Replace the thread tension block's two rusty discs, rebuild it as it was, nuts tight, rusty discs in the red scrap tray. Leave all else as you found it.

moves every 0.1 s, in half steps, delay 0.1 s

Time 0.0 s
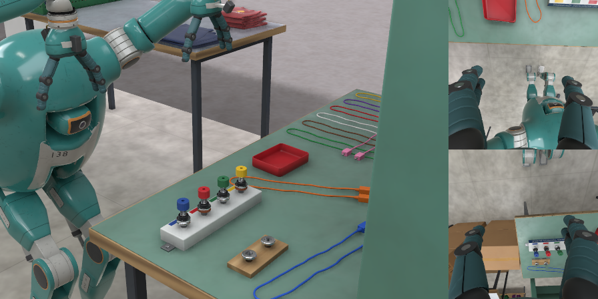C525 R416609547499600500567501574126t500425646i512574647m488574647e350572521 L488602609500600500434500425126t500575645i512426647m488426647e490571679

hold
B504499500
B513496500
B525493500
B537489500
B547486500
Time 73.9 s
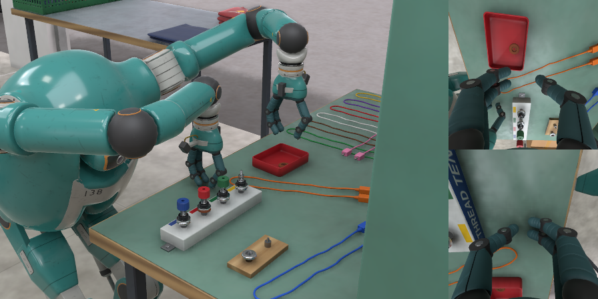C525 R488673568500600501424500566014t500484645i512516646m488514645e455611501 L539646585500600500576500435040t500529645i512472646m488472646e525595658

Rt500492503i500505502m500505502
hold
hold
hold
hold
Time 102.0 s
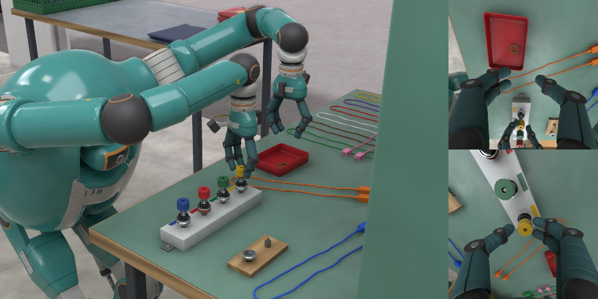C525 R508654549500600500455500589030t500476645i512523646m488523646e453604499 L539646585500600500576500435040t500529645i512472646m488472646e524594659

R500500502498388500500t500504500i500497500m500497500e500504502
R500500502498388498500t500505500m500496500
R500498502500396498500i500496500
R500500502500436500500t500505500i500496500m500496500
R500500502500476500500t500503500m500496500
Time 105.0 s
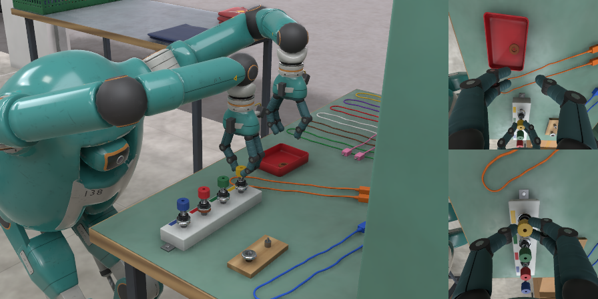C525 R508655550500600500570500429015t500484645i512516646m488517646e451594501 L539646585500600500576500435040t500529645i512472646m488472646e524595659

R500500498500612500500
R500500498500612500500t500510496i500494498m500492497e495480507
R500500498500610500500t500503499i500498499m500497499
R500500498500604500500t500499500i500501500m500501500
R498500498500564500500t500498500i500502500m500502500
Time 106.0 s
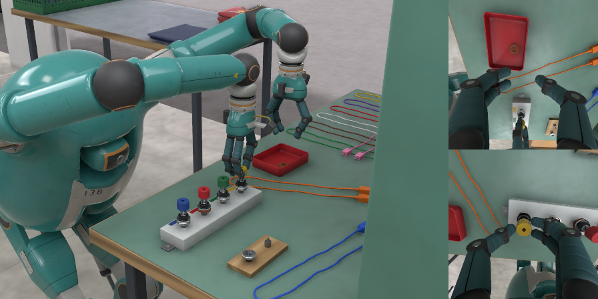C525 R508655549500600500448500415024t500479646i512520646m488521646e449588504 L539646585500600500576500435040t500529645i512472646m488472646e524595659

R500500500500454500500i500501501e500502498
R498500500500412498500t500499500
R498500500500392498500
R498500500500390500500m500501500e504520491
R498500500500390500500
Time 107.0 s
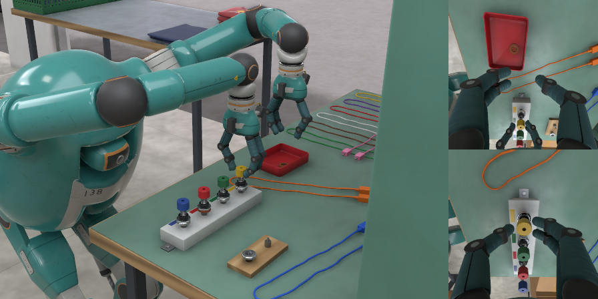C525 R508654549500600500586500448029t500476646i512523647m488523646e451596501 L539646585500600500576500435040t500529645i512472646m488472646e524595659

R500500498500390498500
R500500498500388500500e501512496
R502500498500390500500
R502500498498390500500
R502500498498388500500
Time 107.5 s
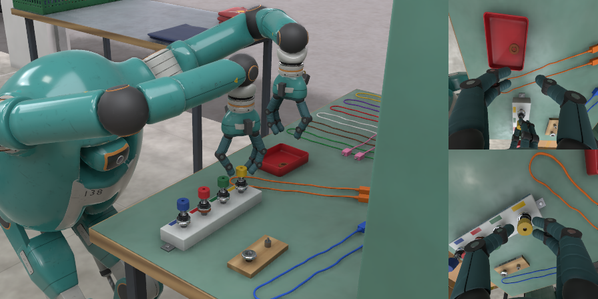C525 R508655549500600500588500547029t500476646i512523647m488523646e451599499 L539646585500600500576500435040t500529645i512472646m488472646e524595659

R502500498500388500500e502506500
R502500500500390500500
R502500500500390498500
R502502502500390500500
R502500500500390500500e502506502
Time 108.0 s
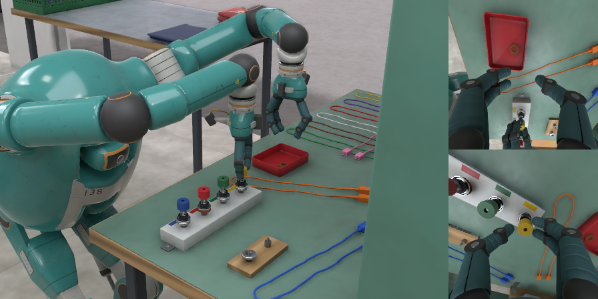C525 R508655548500600500515500599029t500476646i512523647m488523646e452603499 L539646585500600500576500435040t500529645i512472646m488472646e524594659

R502500500498388498500
R500498500500388498500
R500500502500390500500
R502502502498390500500t500504500i500496500m500496500e503504506
R500500502498390500500t500505500i500495500
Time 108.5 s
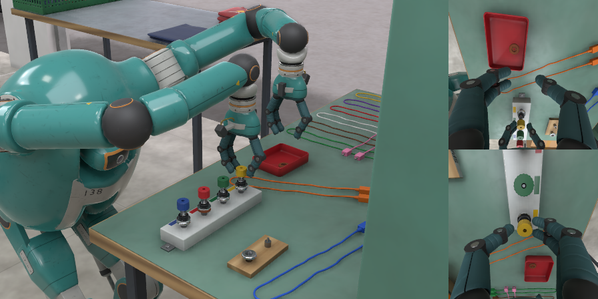C525 R508655549500600500417500556029t500476646i512523647m488523646e453606499 L539646585500600500576500435040t500529645i512472646m488472646e524594659

R501498504500396500500t500505500i500495500m500496500
R500500502500434500500t500505500i500495500m500496500
Rt500501500i500499500m500500501
Rt500506498i500495499m500496499
R500500500500500500500t500511495i500492497m500492497
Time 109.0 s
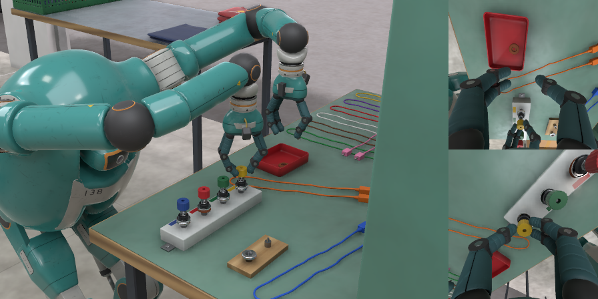C525 R509654549500600500401500489020t500481646i512517647m488519647e454607500 L539646585500600500576500435040t500529645i512472646m488472646e524594659

Rt500514494i500490496m500490496
hold
R498500500500508500500t500514494i500489496m500490496
R498500500500544500500t500515494e499494496
R500500498500584500500i500489496m500489497
R500500498502604500500e498492498
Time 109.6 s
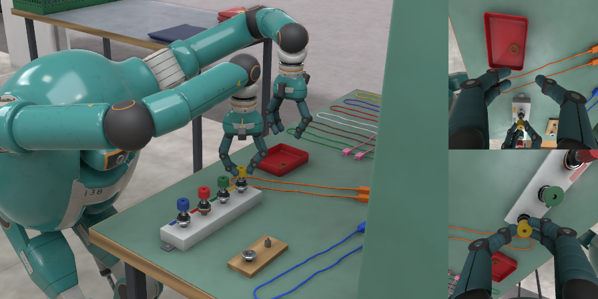C525 R509655549500600500400500502016t500483645i512515646m488517646e453607500 L539646585500600500576500435040t500529645i512472646m488472646e524594659

R500500498502608500500t500515494
R498500500500606500500
R500500500500606500500e498488500
R500500500500606500500
R500500500500608500500
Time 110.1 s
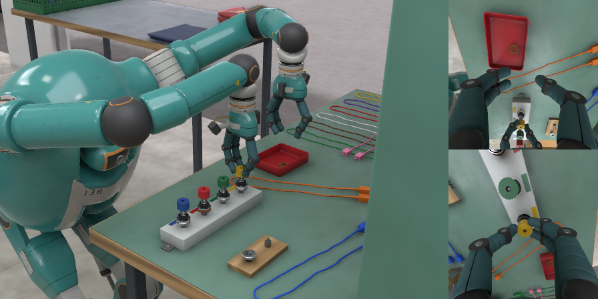C525 R508655549500600500454500589016t500484645i512516646m488518646e453605499 L539646585500600500576500435040t500529645i512472646m488472646e524594659

R500500500502608500500e498486500
R500500500502608500500
R500500500500608500500
R502500498500606500500
R502500498500608500500e498488502
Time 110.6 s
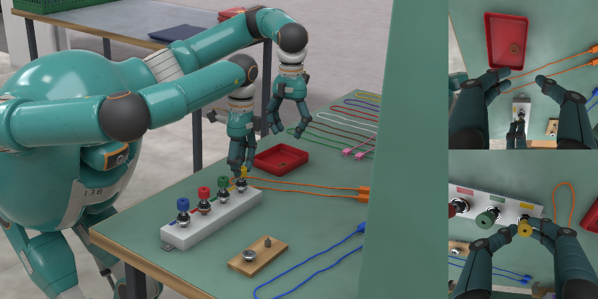C525 R508655549500600500542500591016t500484645i512516646m488518646e452602499 L539646585500600500576500435040t500529645i512472646m488472646e524595659

R502500498500608500500
R502500498500608500500e496484503
R502500498500608500500
R502500498500608500500
R502500498500608500500e497482505
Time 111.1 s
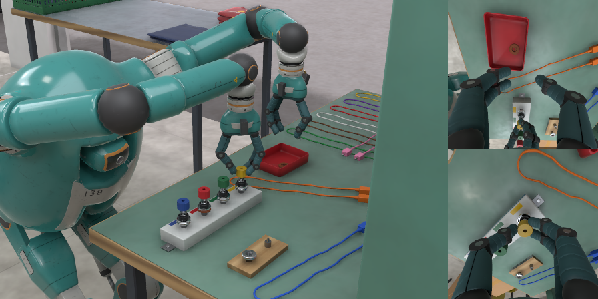C525 R508655550500600500600500505016t500484645i512516646m488518646e451598500 L539646585500600500576500435040t500529645i512472646m488472646e524595659

R502500498502608500500
R499500496502608500500
R499500496500608502500e495480505
R499500496500608502500
R500500498500608502500t500513495
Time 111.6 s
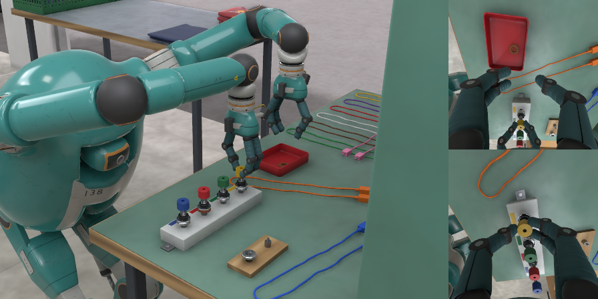C525 R508655550500600500558500419016t500484645i512515646m488518646e451594501 L539646585500600500576500435040t500529645i512472646m488472646e524595659

R500500498500600500500
R498500498500564500500i500491497m500488496
hold
Ri500494498m500489496
R496500499500502502500t500511496
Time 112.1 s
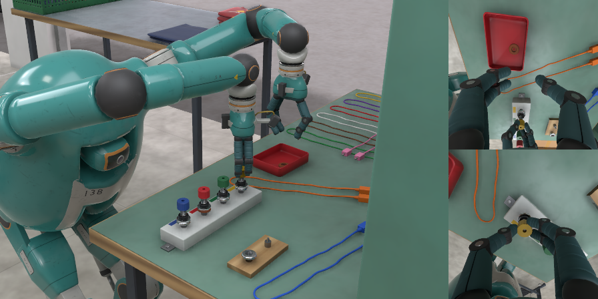C525 R509655550501600500504500400015t500484645i512513646m488518647e450592502 L539646585500600500576500435040t500529645i512472646m488472646e524595659

Ri500495498
Rm500490496
R496500499500504500500t500510496
R496500499500524500500i500496498
R498500498500540500500e497486505
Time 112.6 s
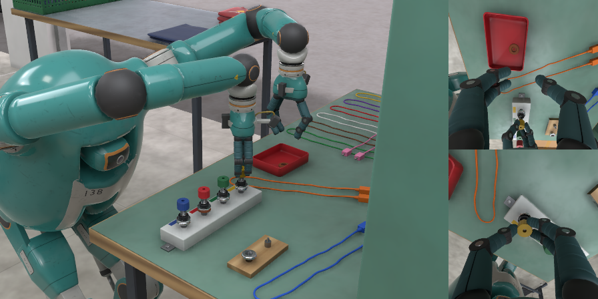C525 R509655550501600500500500400015t500484645i512513646m488518646e450592502 L539646585500600500576500435040t500529645i512472646m488472646e524595659

R496500499500530502500t500511496i500495498
hold
Rt500512495m500489496
R496498499498502500500
hold
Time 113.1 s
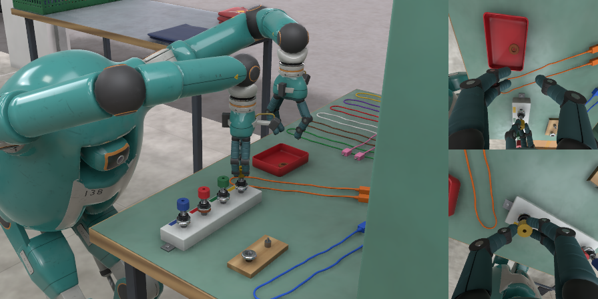C525 R509655550500600500483500401014t500484645i512513645m488518646e450590503 L539646585500600500576500435040t500529645i512472646m488472646e524595659

hold
Rt500509497i500496499m500492498
Rt500503499i500499500m500497499
Rt500499500i500501500m500501500
R496500499t500498500i500502500m500502500
Rt500497500i500504500m500503500
Rt500497500i500504500m500504500
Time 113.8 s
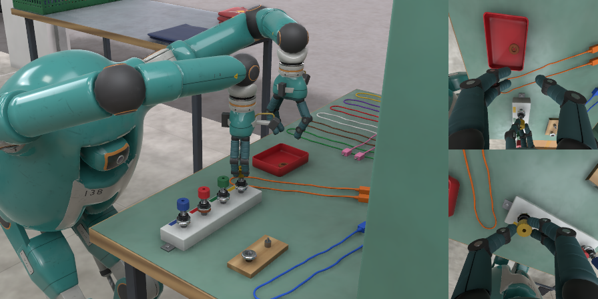C525 R509655549500600500483500402018t500481645i512515646m488519646e450590503 L539646585500600500576500435040t500529645i512472646m488472646e524595659

R498500500i500504500m500502500
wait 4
Rt500499500i500502500
R500498500t500496500i500505500m500503500
R500484500
R497470496t500496500i500505501m500504500
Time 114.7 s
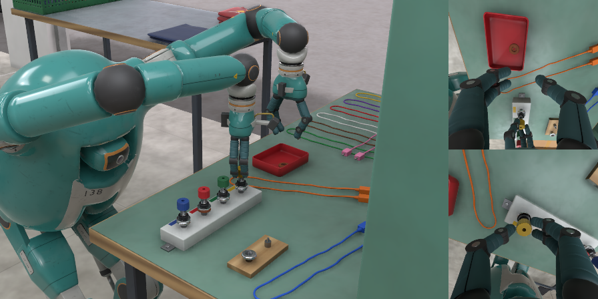C525 R508655550500600499483500401026t500478645i512520646m488522646e450590503 L539646585500600500576500435040t500529645i512472646m488472646e524595659

R482468481t500497500
R466474462
R450484440
R440496428i500501500e445486425
R438502428e439490426
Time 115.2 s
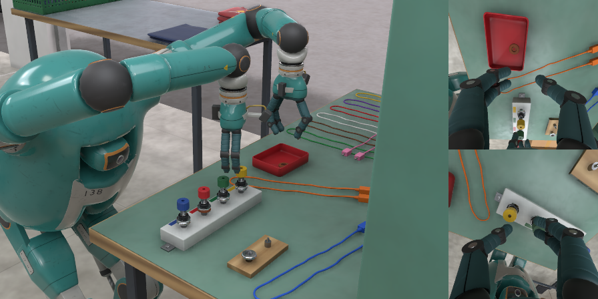C525 R502648542501600499483500402035t500473645i512525647m488526646e444586494 L539646585500600500576500435040t500529645i512472646m488472646e524595659

R441502434e441494434
R453502446e452498450
R466502460e465500466
R482502479e483502483
Re495500495
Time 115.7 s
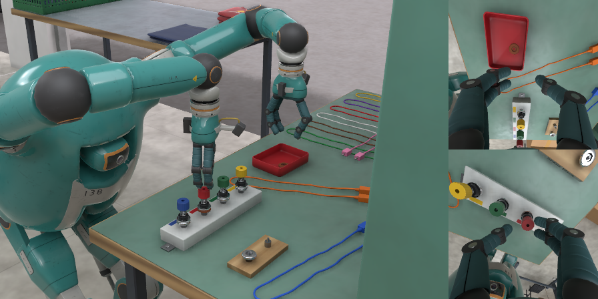C525 R489648527501600500483500402035t500473645i512526647m488526646e430584479 L539646585500600500576500435040t500529645i512472646m488472646e524595659

hold
hold
R502508500500516500500i500499500
R502516500500530500500t500501500m500499500
R500520500500536500500
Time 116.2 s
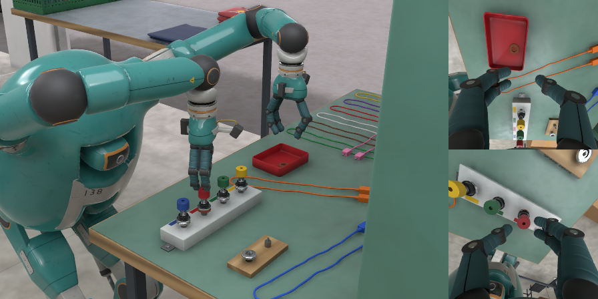C525 R487649525500600500478500402035t500473645i512526647m488526646e429584478 L539646585500600500576500435040t500529645i512472646m488472646e524594659

R500520502500538500500
R500520500500538500500
R500518500502534500500
R500510500502522500500e498494502
R500502500500508500500
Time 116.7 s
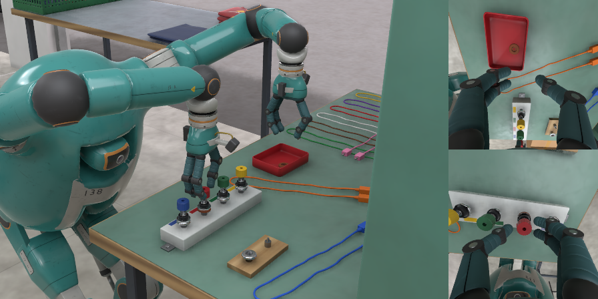C525 R487654525500600500447500415034t500474645i512525647m488525646e430585478 L539646585500600500576500435040t500529645i512472646m488472646e524594659

hold
R500500500t500504500i500496500m500496500
Ri500495500
Rt500505500i500495500m500495500
Rt500505500i500495500m500495500
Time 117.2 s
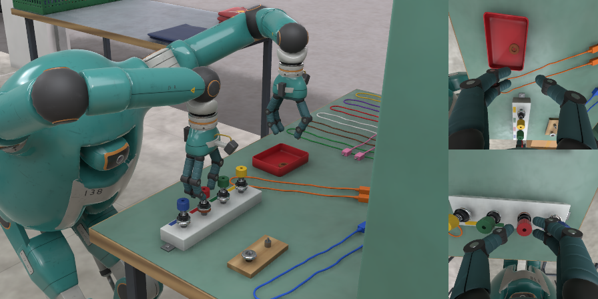C525 R487655525500600500444500417029t500477645i512523647m488523646e429584479 L539646585500600500576500435040t500529645i512472646m488472646e524594659

Rt500504500i500495500m500495500
Rt500504500m500495500
Rt500505499i500495499m500496499
Rt500513495i500490496m500491497
Rt500519491i500485493m500486494
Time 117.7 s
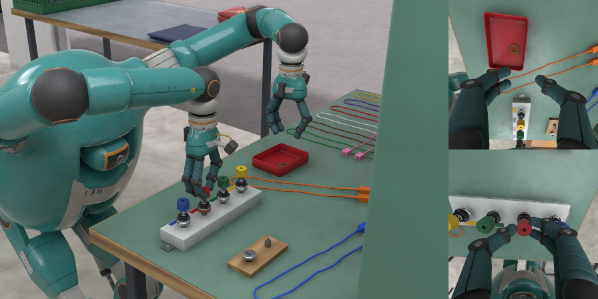C525 R487655525500600500444500417019t500482645i512517647m488517646e429584479 L539646585500600500576500435040t500529645i512472646m488472646e524594659

Rt500517492i500487494m500488495
Rt500517493i500487495m500487495
Rt500517493i500486496
Rt500518492i500485495m500486495
hold
Ri500486494m500487495
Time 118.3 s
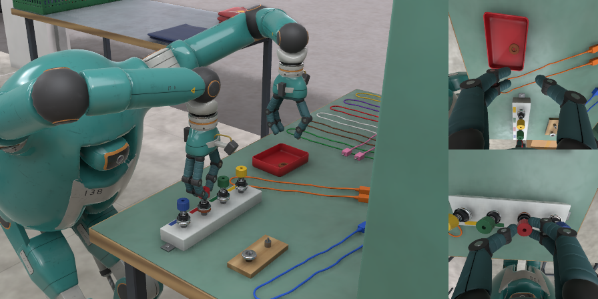C525 R487655525500600500444500417015t500483645i512516646m488516646e430584479 L539646585500600500576500435040t500529645i512472646m488472646e524594659

R500498500500476500500t500517493i500487495m500488496
R498498500500432500500t500516493
R498498500500400500500i500488495m500489496
R498498500500390500500t500515494i500488496e502520491
R498500500500386500500
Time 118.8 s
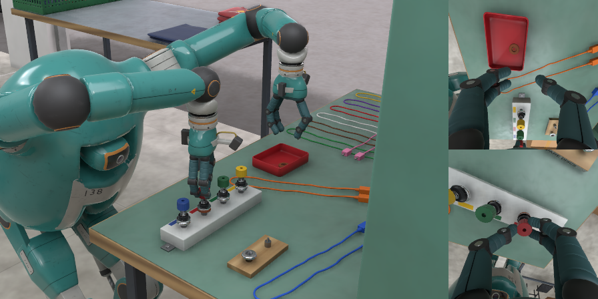C525 R487655525500600500474500403015t500483645i512515646m488516646e430587477 L539646585500600500576500435040t500529645i512472646m488472646e524594659

R498500498500386498500i500489496
R498498498500388498500m500490496e500520490
R498498498498388500500t500514494
R499500496498388500500m500491497
R499500496500388500500e503518495
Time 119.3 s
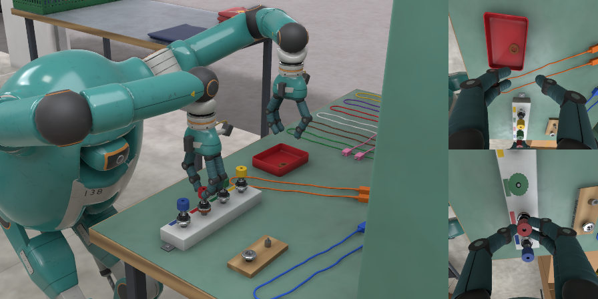C525 R487655525500600500571500429015t500483645i512516646m488516646e431593475 L539646585500600500576500435040t500529645i512472646m488472646e524594659

R499498496500388500500
R499500496498388500500
R501500496498388500500t500513495i500490496e501514496
R501498496498388500500
R501498496500388500500
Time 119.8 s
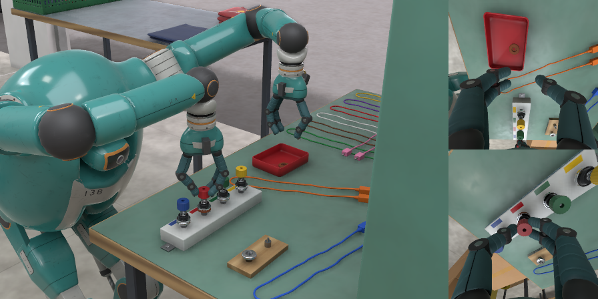C525 R486655525500600500593500536015t500483645i512516646m488516646e432598474 L539646585500600500576500435040t500529645i512472646m488472646e524595659

R503500495500388500500
R503500495500388498500e502512498
R504500497498388498500
R504500497498390500500
R504498499498388500500
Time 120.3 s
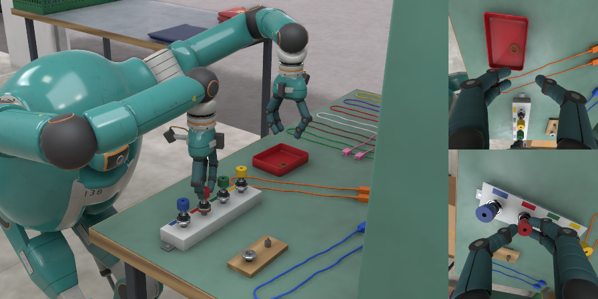C525 R487655524500600500515500599015t500484645i512516646m488516646e432603473 L539646585500600500576500435040t500529645i512472646m488472646e524595659

R504500499500388500500e504510501
R504500499500388500500
R502500500498388498500
R502500502498388498500t500511495e504512501
R502500502500388500500
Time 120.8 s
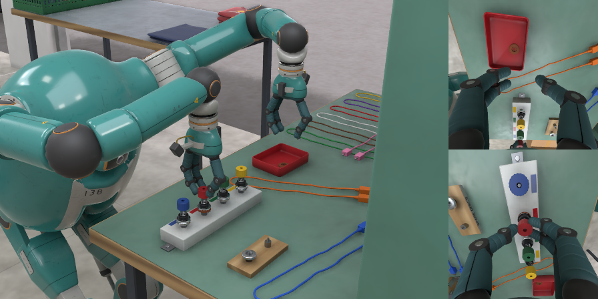C525 R487654524500600500429500571015t500484645i512516646m488516646e434607473 L539646585500600500576500435040t500529645i512472646m488472646e524595659

R500500502500388500500e505506503
R500498502498388498500t500506498i500495498m500495498
R500500500498388498500t500501500i500500501m500500501
R500500500500412500500t500499500i500502500m500502500
R500500500500456500500t500498500i500503500m500503500
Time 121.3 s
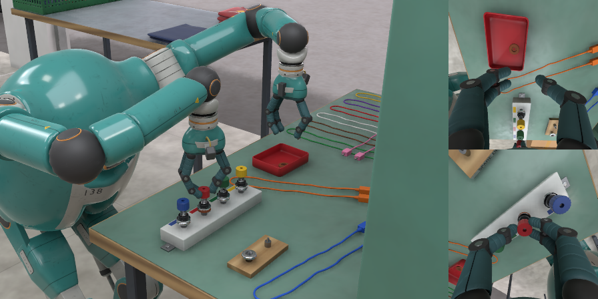C525 R487654525500600500406500465017t500483645i512517646m488517646e435610473 L539646585500600500576500435040t500529645i512472646m488472646e524594659

Rt500497499i500504499m500504499
Rt500497500i500504500m500504500
Rt500497500
Ri500502500
R500500500500524500500t500498500m500502500
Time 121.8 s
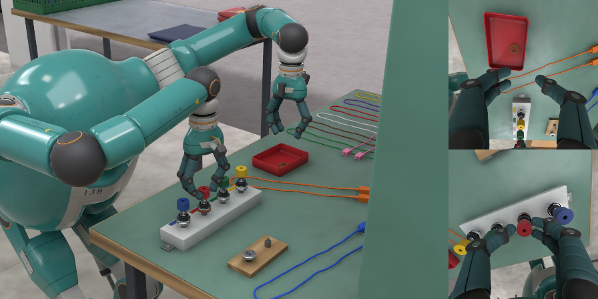C525 R487654525500600500415500447025t500479645i512521646m488521646e435611473 L539646585500600500576500435040t500529645i512472646m488472646e524594659

R500500498500568500500i500501500e498486500
R500500498500598500500t500498500m500501500
R500498498502608500500
R500500500502610500500
R500500498502610502500e498486500
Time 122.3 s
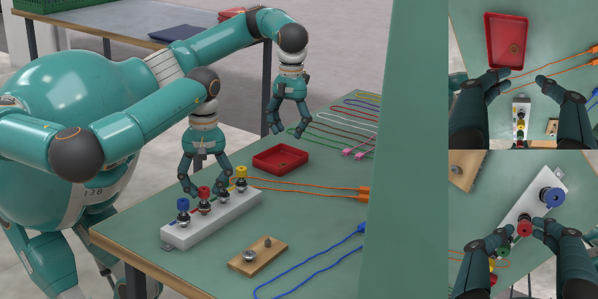C525 R487654525500600500400500497029t500477645i512522646m488523646e434609473 L539646585500600500576500435040t500529645i512472646m488472646e524595659

R500500498500610502500
R500498498500610500500
R498500500500610500500e493488497
R498500498502610500500
R498500498500610500500e494482499
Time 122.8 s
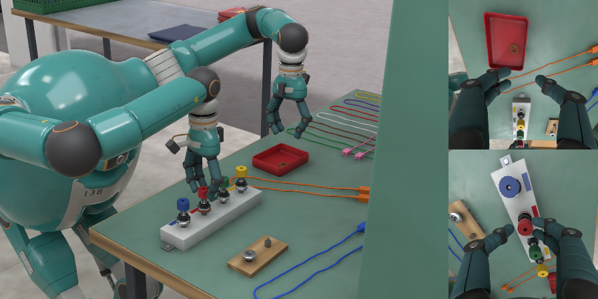C525 R487654524500600500455500589030t500476645i512522646m488523646e433605473 L539646585500600500576500435040t500529645i512472646m488472646e524595659

R498500500500608500500
R498500502502610500500
R498500500502610500500e494486499
R498500500500610500500
R498500500500610500500e497478505
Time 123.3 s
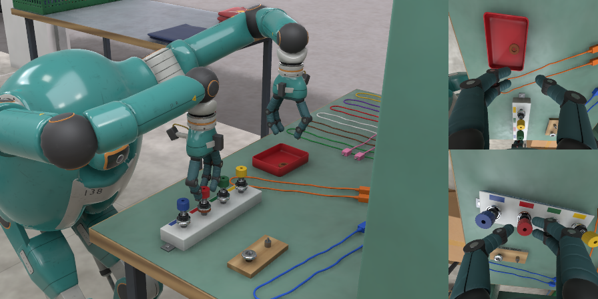C525 R487654524500600500553500585030t500476645i512522646m488523646e432601473 L539646585500600500576500435040t500529645i512472646m488472646e524594659

R500498502502608500500
R500500502502610500500
R500502502502610500500e497482505
R500500502502610500500
R498498502500610502500
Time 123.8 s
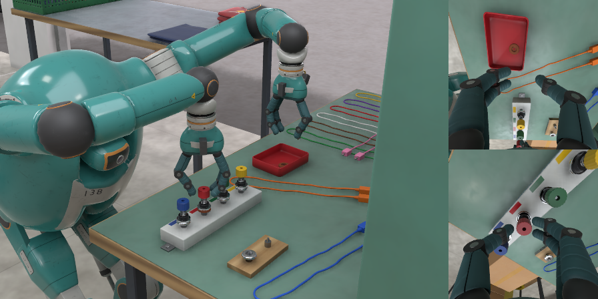C525 R487655525500600500600500499030t500476645i512522646m488523646e431596474 L539646585500600500576500435040t500529645i512472646m488472646e524595659

R500498502500610500500
R502500502502610500500e495478505
R502500502502608500500
R502500502500608500500t500504500i500496500m500495500
R500502502500610500500e498476511
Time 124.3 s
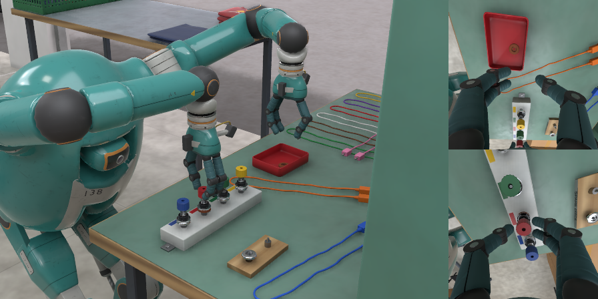C525 R487654525500600500552500414030t500476645i512522646m488523646e430591475 L539646585500600500576500435040t500529645i512472646m488472646e524595659

R502500500502586500500i500496500
R502498500502542500500t500504500i500496500m500495500
R500500500t500504500
Rt500503499m500497499
R500500500498500500500t500507497i500495498m500494497
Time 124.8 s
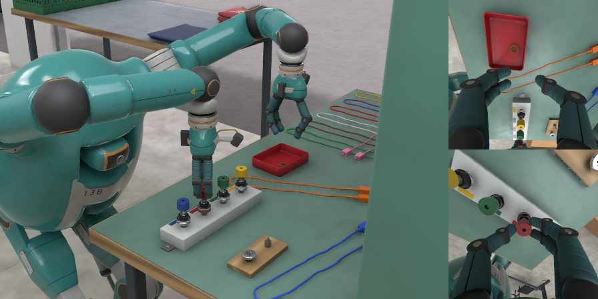C525 R487654525500600500495500400019t500481645i512517646m488518647e430588477 L539646585500600500576500435040t500529645i512472646m488472646e524595659

hold
R500500500500500500500t500508497i500494497m500493497
R500500500500474500500m500493498
R498498500500432500500t500509497i500494498m500492498
R498498500500402500500e500520490
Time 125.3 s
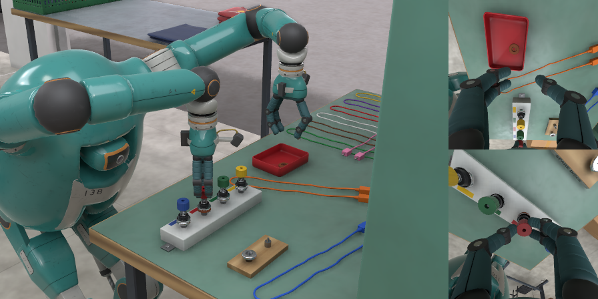C525 R487655525500600500502500400016t500483644i512515645m488516646e430588477 L539646585500600500576500435040t500529645i512472646m488472646e524595659

R498498498500390500500
R498498498500388500500t500510496i500493498m500491497e500518492
R498500498498388500500t500512495i500492497m500490496
R497500496498390498500t500513495i500490497m500489496
R499498496500390500500e501516494
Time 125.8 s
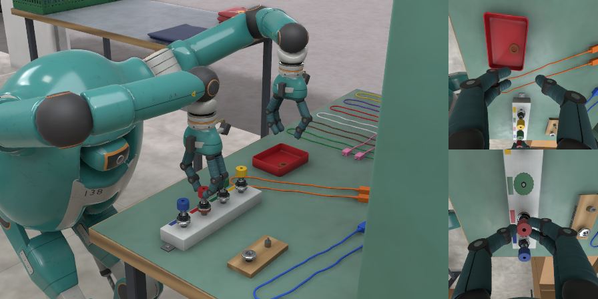C525 R487654525500600500584500446015t500483644i512515646m488516646e431594475 L539646585500600500576500435040t500529645i512472646m488472646e524595659

R499498496500388500500t500513495m500488496
R499500496498390500500
R501500496498390500500e504516497
R501500496498388500500
R501500496500390500500
